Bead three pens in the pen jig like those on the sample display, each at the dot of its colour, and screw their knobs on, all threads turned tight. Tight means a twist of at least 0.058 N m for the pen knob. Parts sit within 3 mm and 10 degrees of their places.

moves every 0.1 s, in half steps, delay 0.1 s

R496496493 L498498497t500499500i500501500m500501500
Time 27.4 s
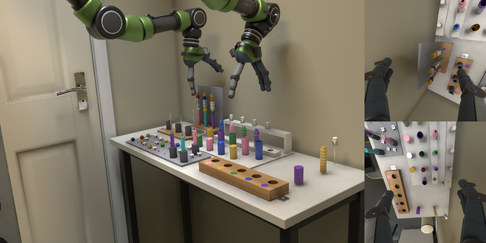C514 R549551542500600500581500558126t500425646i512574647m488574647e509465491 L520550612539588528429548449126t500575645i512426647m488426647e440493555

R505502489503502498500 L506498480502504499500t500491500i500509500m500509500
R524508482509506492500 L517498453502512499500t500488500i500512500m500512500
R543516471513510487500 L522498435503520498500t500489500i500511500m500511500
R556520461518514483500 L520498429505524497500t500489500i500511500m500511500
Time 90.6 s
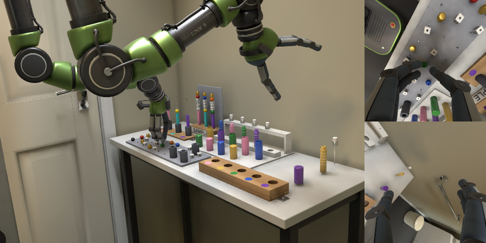C514 R567531483577558526561421495126t500425646i512574647m488574647e460518441 L476595578501600502543498590016t500517646i512484646m488484647e389519529

L497528499
L499516498
hold
hold
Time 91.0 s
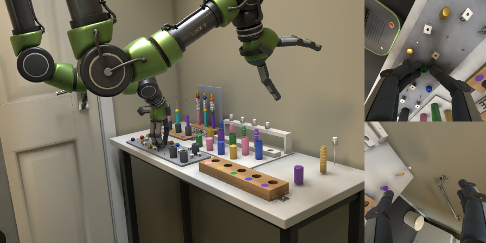C514 R567531483577558526561421495126t500425646i512574647m488574647e460518441 L476599578501600502543498590016t500517646i512484646m488484647e391519530

hold
Lt500495499i500503500m500504500
Lt500494499i500504500m500505500
Lt500494500i500504500m500505500
Lt500495500i500504500m500505500
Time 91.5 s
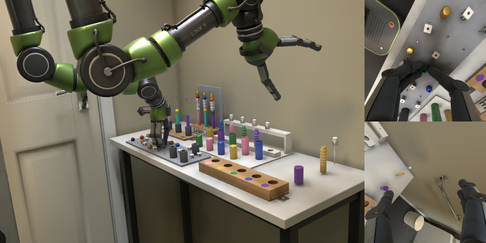C514 R567531483577558526561421495126t500425646i512574647m488574647e460518441 L476599578501600502543498590008t500512645i512487646m488488647e391519530

Lt500501500i500504500m500505500
Li500505501m500501500
Lt500496499i500501500m500503499
Lt500493498i500501499m500503498
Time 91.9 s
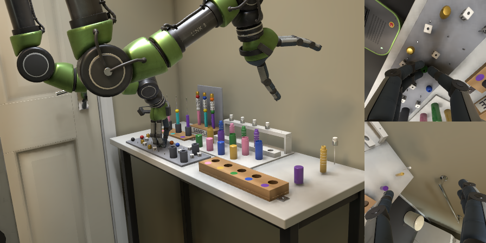C514 R567531483577558526561421495126t500425646i512574647m488574647e460518441 L476599578501600502543498590006t500513646i512490647m488489647e391519530

hold
L498502501
L497504499i500503499
Lm500504499
hold
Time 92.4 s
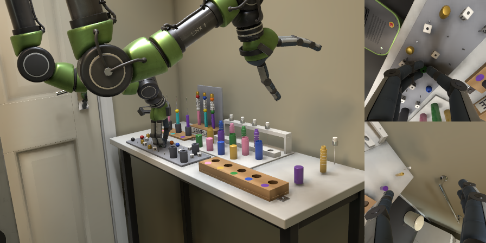C514 R567531483577558526561421495126t500425646i512574647m488574647e460518441 L476599578501600502543498590005t500510645i512489647m488489647e391519530

L497500499
L497498499
L497496499
L497494499
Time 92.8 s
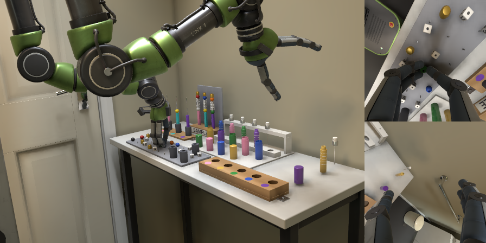C514 R567531483577558526561421495126t500425646i512574647m488574647e460519441 L476599578501600502543498590004t500511645i512489647m488489647e391519530

hold
hold
hold
hold
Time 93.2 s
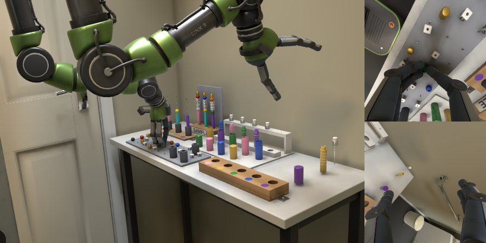C514 R567531483577558526561421495126t500425646i512574647m488574647e460519441 L476599578501600502543498590004t500511645i512489647m488489647e391519530

L500480500
L501458502
L508430512
L516412525
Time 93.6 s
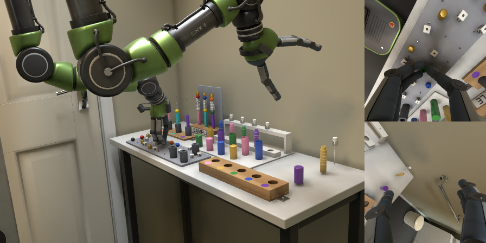C514 R567531483577558526561421495126t500425646i512574647m488574647e460519441 L476595578501600502543498590004t500510645i512489647m488489647e390519530

L529402543
L541400559498500501500
L549400568
L552402571
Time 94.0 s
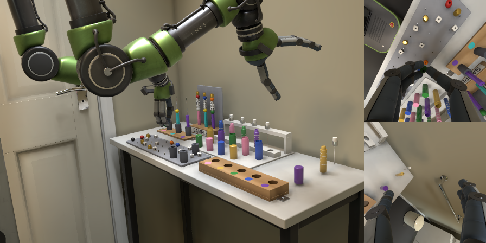C514 R567531483577558526561421495126t500425646i512574647m488574647e460518441 L482578587501600501543499590004t500510645i512489647m488489647e396518533

L553404573
L554408575498500501500
L556420578
L556434578
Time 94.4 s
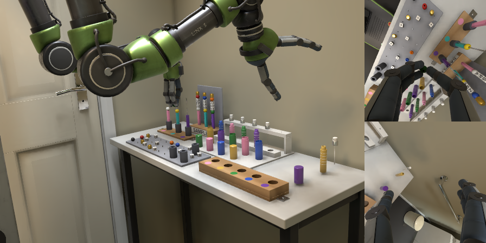C514 R567531483577558526561421495126t500425646i512574647m488574647e460519441 L490565597500600500543500590004t500510645i512489647m488489647e405516538

L547456567
L536474551
L521488532
L511494517
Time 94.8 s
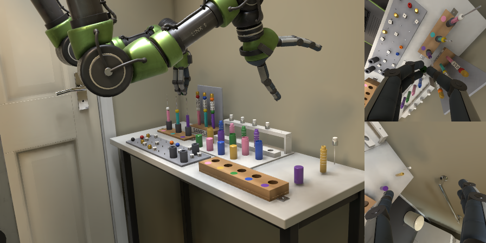C514 R567531483577558526561421495126t500425646i512574647m488574647e460519441 L498558608500600500543500590004t500510645i512489647m488489647e417511547

L503496508t500496499i500504498
hold
hold
hold
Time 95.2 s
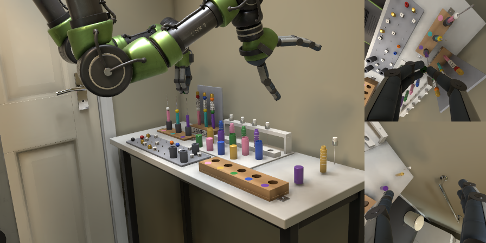C514 R567531483577558526561421495126t500425646i512574647m488574647e460519441 L499557609500600500543500590004t500511646i512490646m488489647e418510548

L502506506502500499500
L502514511503500498500
L504520514506500498500
L502522511508500497500
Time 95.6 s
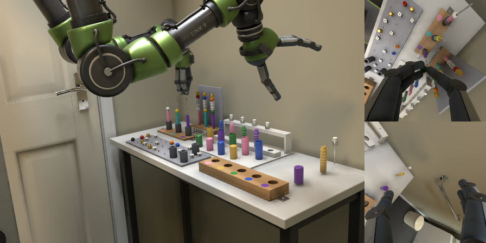C514 R567531483577558526561421495126t500425646i512574647m488574647e460519441 L499559611501600502543498590004t500511646i512490646m488489647e418510548

L502526506
L497532499505500497500
L497544495
L496556493
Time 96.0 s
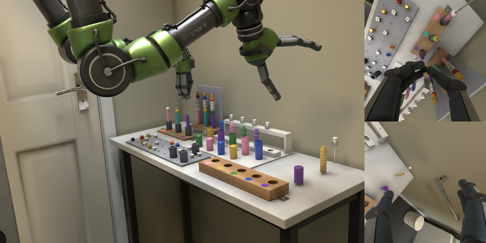C514 R567531483577558526561421495126t500425646i512574647m488574647e460519441 L500565612502600505543495590004t500511646i512490646m488489647e417510548

L498562494
L498562497
L499554498
L497542499
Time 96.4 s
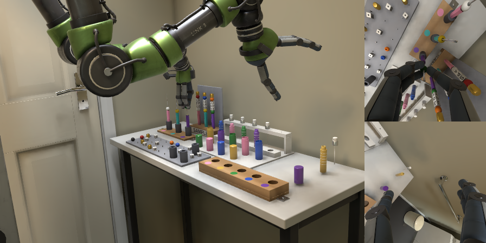C514 R567531483577558526561421495126t500425646i512574647m488574647e460519441 L500575611502600505543495590004t500511646i512490646m488489647e418510548

L497528499
hold
L497506499
hold
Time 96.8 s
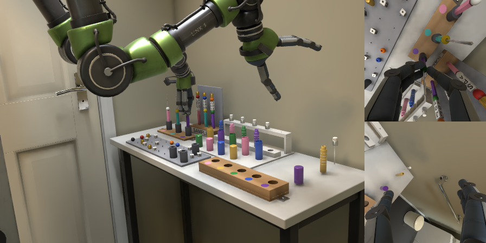C514 R567531483577558526561421495126t500425646i512574647m488574647e460519441 L500578611502600505543495590004t500511646i512490646m488489647e418510548

hold
hold
Lt500497499i500502499m500502499
L499498498t500499500i500501500m500501500
Lt500501500i500499500m500499500
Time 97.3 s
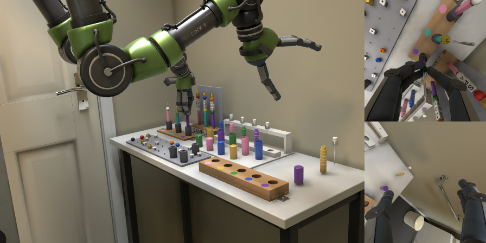C514 R567531483577558526561421495126t500425646i512574647m488574647e460519441 L500579611502600505543495590005t500511646i512490646m488489647e418510548

Lt500502500i500498500m500498500
Lt500503500i500496500m500496500
Lt500504500i500495500m500495500
Lt500505499
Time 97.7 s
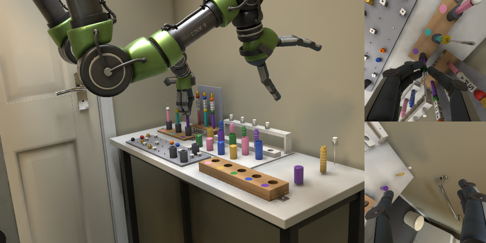C514 R567531483577558526561421495126t500425646i512574647m488574647e460519441 L500579611502600505543495590010t500514646i512487646m488487647e418510548

Lt500503499i500498500
Lm500500499
hold
L497494499
L497478499
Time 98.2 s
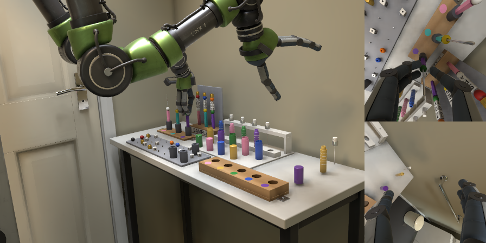C514 R567531483577558526561421495126t500425646i512574647m488574647e460519441 L500578611502600505543495590016t500517645i512484646m488484646e418510548

L497456499
L499422498
L497396492500498500500
L494386468500484500500
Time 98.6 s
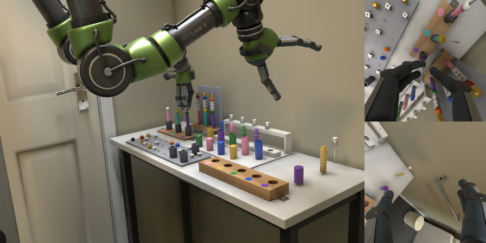C514 R567531483577558526561421495126t500425646i512574647m488574647e460519441 L500569611502600505542495590016t500517645i512484646m488484646e417511547

L489392440498468501500
L484424410497448499500
L482458392497436499500
L482500389497428499500
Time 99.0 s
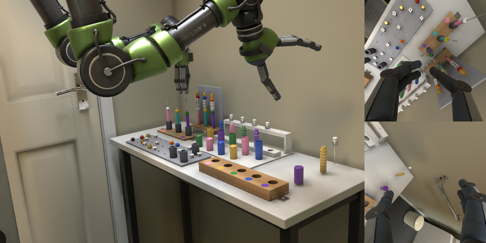C514 R567531483577558526561421495126t500425646i512574647m488574647e460519441 L498555599502600504521495598016t500517645i512484646m488484646e416512542

L484530396497426499500
L485554407497424499500
L486566416496426501500
L486572423496426501500
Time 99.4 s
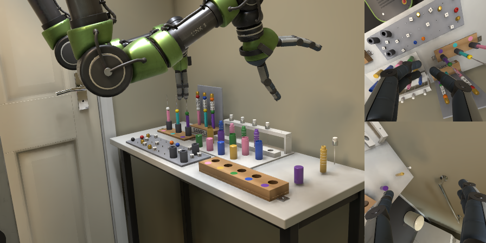C514 R567531483577558526561421495126t500425646i512574647m488574647e460519441 L496561583501600503479497598016t500517645i512484646m488484646e417513537

L487576425496426501500
L487578425497426499500
L487580422497426499500
L486582421497428499500
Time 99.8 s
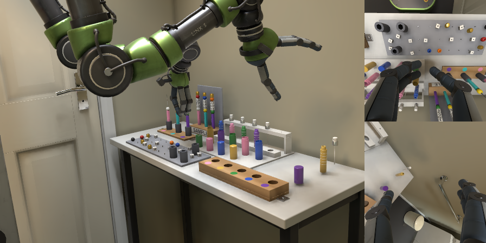C514 R567531483577558526561421495126t500425646i512574647m488574647e460519441 L494574571500600502441499581016t500517645i512484646m488484646e420511535

L483584420497434499500
L487570432497448499500
L489550450497464499500
L495530470499480498500
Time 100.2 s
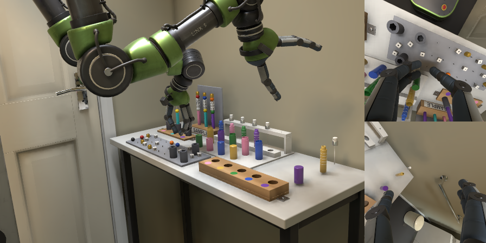C514 R567531483577558526561421495126t500425646i512574647m488574647e460519441 L492586559500600501419500558016t500517645i512484646m488484646e423510534

L495516484500490500500
L497508492
L498502497500498500500
hold
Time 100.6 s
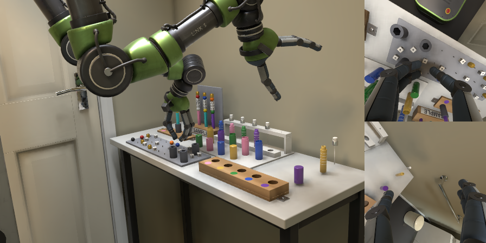C514 R567531483577558526561421495126t500425646i512574647m488574647e460519441 L492588557500600501416499554016t500517645i512484646m488484646e424510533

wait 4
L497498502
hold
hold
hold
L496514501500498500500
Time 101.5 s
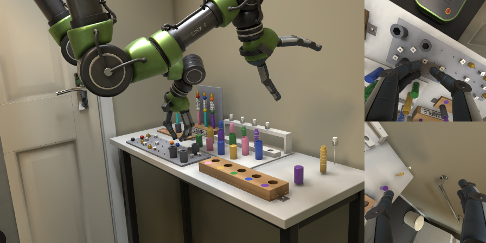C514 R567531483577558526561421495126t500425646i512574647m488574647e460519441 L492588557500600501416500554016t500517645i512484646m488484646e424510533

L494530502
L494546502
L497550502499498498500
L498544501
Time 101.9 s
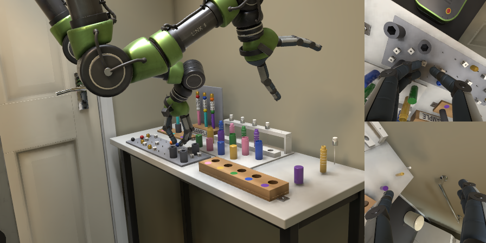C514 R567531483577558526561421495126t500425646i512574647m488574647e460519441 L491595557500600501415499553016t500517645i512484646m488484646e426509534

L497534499
L497520499
L497510499
hold
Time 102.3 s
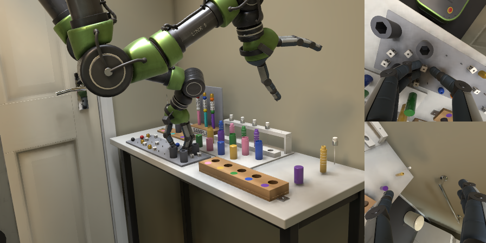C514 R567531483577558526561421495126t500425646i512574647m488574647e460519441 L491599557500600500415500553016t500517645i512484646m488484646e428508534

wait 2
Lt500496500i500504500m500503500
Lm500504500
Lt500495500i500504500
Lt500495500i500504500m500504500
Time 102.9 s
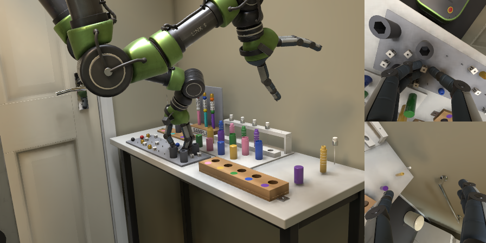C514 R567531483577558526561421495126t500425646i512574647m488574647e460519441 L491599557500600500415500553010t500514645i512487646m488487646e428508534

Lt500495500i500504500m500504500
Lt500501500i500499500m500504500
Lm500504501
Li500500499m500504500
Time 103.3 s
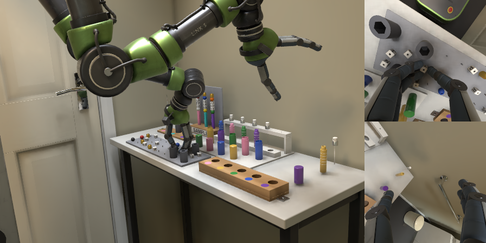C514 R567531483577558526561421495126t500425646i512574647m488574647e460519441 L491599557500600500415500553006t500512646i512488647m488491646e428508534

Lm500505500
Lt500496499i500503499m500501499
hold
hold
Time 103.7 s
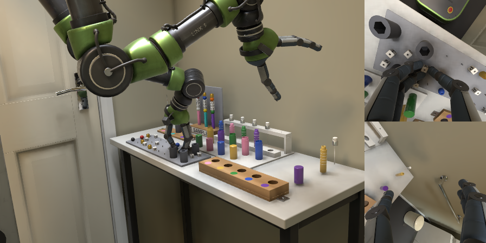C514 R567531483577558526561421495126t500425646i512574647m488574647e460519441 L491599557500600500415500553004t500512645i512488646m488494646e428508534

Li500503499m500501499
Lm500501499
L498496501
L498494501i500504499
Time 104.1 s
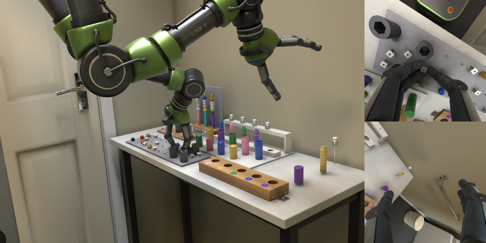C514 R567531483577558526561421495126t500425646i512574647m488574647e460519441 L491599557500600500415500553003t500511645i512488646m488494646e428508534

L497490499
L497492499
hold
hold
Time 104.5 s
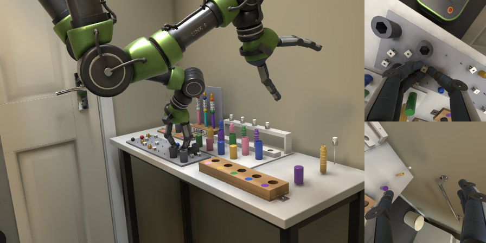C514 R567531483577558526561421495126t500425646i512574647m488574647e460519441 L491598557500600500415500553003t500511645i512488646m488494645e428508534

hold
L497478502
L499454506t500497499
L499418517499500496500
L500392526501500490500
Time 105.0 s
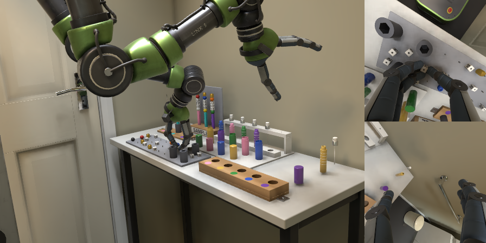C514 R567531483577558526561421495126t500425646i512574647m488574647e460519441 L491594558500600500415500553003t500511645i512488646m488494645e425509534

L498374533505500475500
L496368538508500461500i500505498
L496370553510500460500
L501378571510500467500
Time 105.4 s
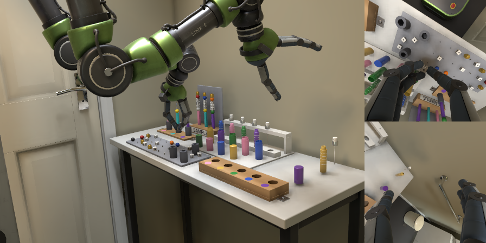C514 R567531483577558526561421495126t500425646i512574647m488574647e460519441 L492575563514599503416511553003t500511645i512488646m488494645e412515533

L510402596508500483500
L519430617503500498500
L528458634498500516500
L531478642493500529500
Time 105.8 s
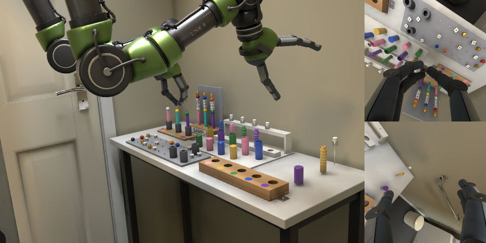C514 R567531483577558526561421495126t500425646i512574647m488574647e460518441 L493560576524597506417518554003t500511645i512488646m488494645e413514537

L531490642487500535500
L528494634486500533500
L519494609489500524500
L511494579
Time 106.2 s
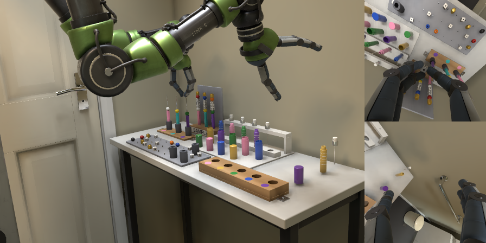C514 R568531483577558526561421495126t500425646i512574647m488574647e460519441 L499558602506600499415505553003t500511645i512488646m488494645e436498555

L504496546
L501496523
hold
L498498504
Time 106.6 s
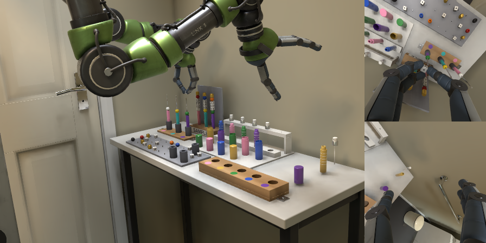C514 R567531483577558526561421495126t500425646i512574647m488574647e460519441 L500558610502600497415503553003t500511645i512488646m488494645e439494559

hold
hold
L494508502
L489518505503498501500
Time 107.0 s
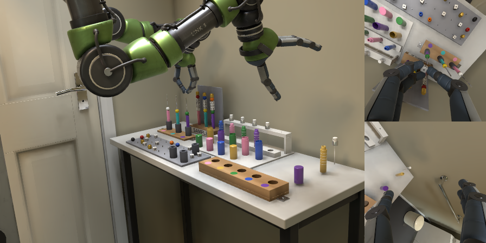C514 R567531483577558526561421495126t500425646i512574647m488574647e460519441 L500558610502600497415503553003t500511645i512488646m488494645e439494559

L488524503
L489526502
L494530502503500501500
L496538501m500500501
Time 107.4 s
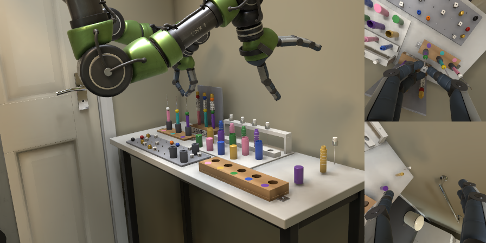C514 R567531483577558526561421495126t500425646i512574647m488574647e460519441 L499561611502600498415502552003t500511645i512488646m488494645e439494559

L498550501
L497558499
L497554499m500501499
L497544499
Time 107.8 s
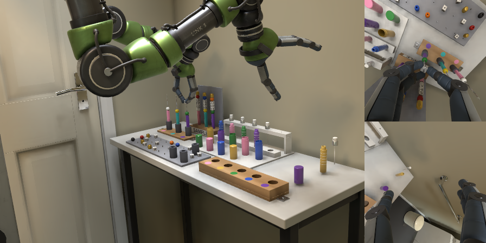C514 R567531483577558526561421495126t500425646i512574647m488574647e460519441 L499570611501600499415501552003t500511645i512488646m488494646e441491560

L497528499
L496516498
hold
hold
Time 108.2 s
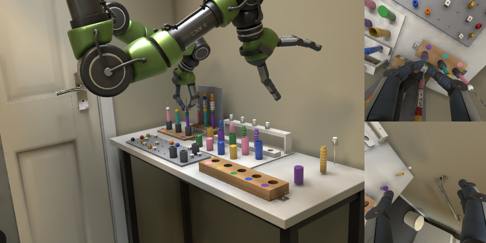C514 R567531483577558526561421495126t500425646i512574647m488574647e460519441 L499575611501600499415501552003t500511645i512488646m488494645e443490561

hold
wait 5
Lt500498499i500503499
Lt500501500i500501500
Lt500502500i500498500m500498500
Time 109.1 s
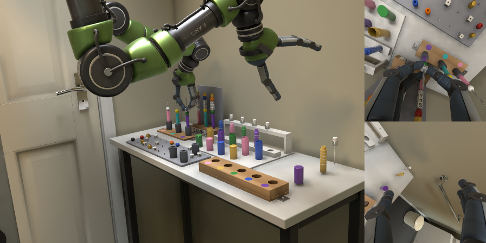C514 R567531483577558526561421495126t500425646i512574647m488574647e460519441 L499575611501600499415501552003t500511645i512488646m488494645e443490561

Lt500503500i500497500m500497500
Lt500504500i500496500m500495500
Li500496500
Li500499500m500494501
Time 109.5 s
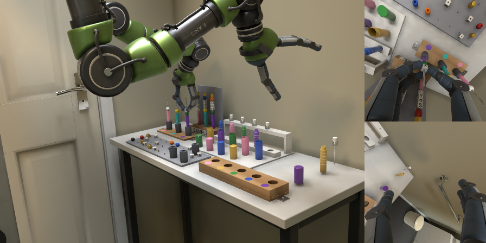C514 R567531483577558526561421495126t500425646i512574647m488574647e460519441 L499575611501600499415501552009t500514645i512486646m488492645e443490561

Lm500494501
L498488497
L496470498
L497444495
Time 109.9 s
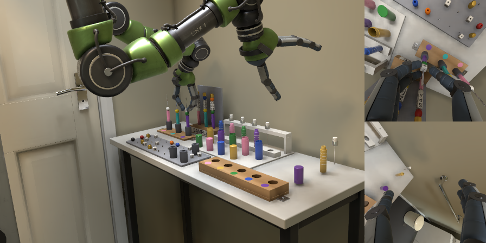C514 R567531483577558526561421495126t500425646i512574647m488574647e460519441 L499575611501600499415501552014t500517645i512485646m488486646e442490561

L497418488i500499500
L495420463500502500500
L493444423500504500500
L491482391500506500500
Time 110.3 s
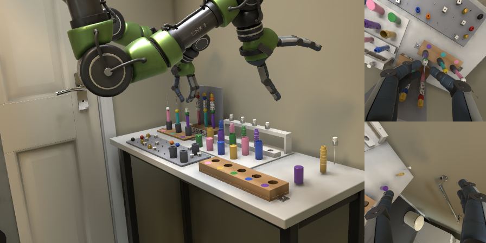C514 R567531483577558526561421495126t500425646i512574647m488574647e460519441 L499563608502600500415502553015t500517645i512484646m488484646e437497556

L490514372501508502500
L490536372499508503500
L490552375499510503500
L490560380498510501500
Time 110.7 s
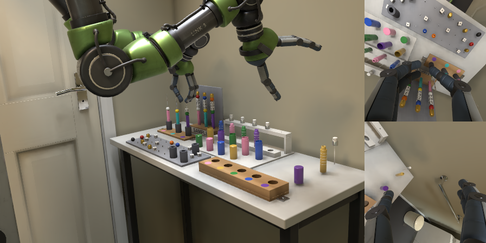C514 R567531483577558526561421495126t500425646i512574647m488574647e460519441 L498564591501600500417501556015t500517645i512484646m488484646e432503547

L491564381500512500500
L492564383500512500500
L491566381500510500500
L491566384500510500500
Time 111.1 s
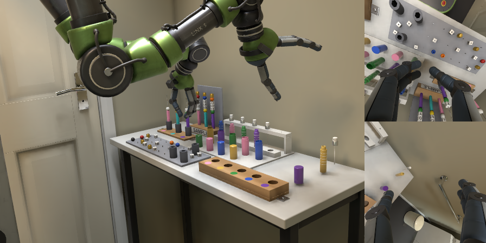C514 R567531483577558526561421495126t500425646i512574647m488574647e460519441 L497575569500600500421500561015t500517645i512484646m488484646e427508537

L491562388500508500500
L492554405498508501500
L493540428
L495526453
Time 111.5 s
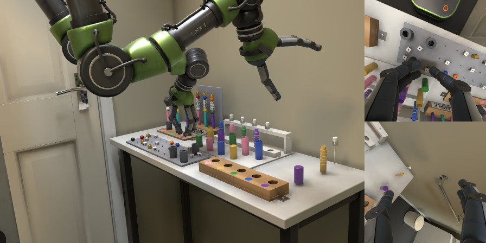C514 R567531483577558526561421495126t500425646i512574647m488574647e460519441 L496585553500600501424499565015t500517645i512484646m488484646e425509532

L497514473
L496508486
hold
hold
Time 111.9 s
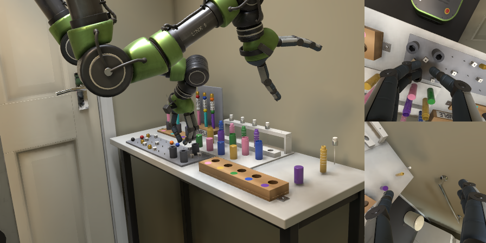C514 R567531483577558526561421495126t500425646i512574647m488574647e460519441 L495588547500600500424500566015t500517645i512484646m488484646e426509530

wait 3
L498498501
hold
L499498503
hold
hold
